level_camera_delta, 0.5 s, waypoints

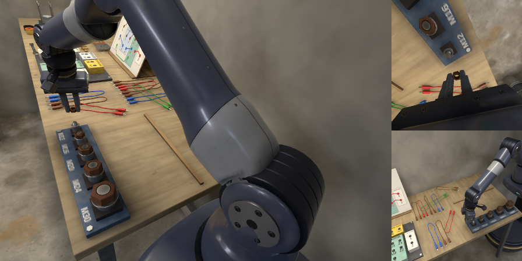R -338 401 588, -6 99 14, -94 -1 -34, 18. Base. Camera 483, 9 59 80, 99 -15 0

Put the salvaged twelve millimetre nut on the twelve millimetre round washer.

R522501456500469499482 B500500500
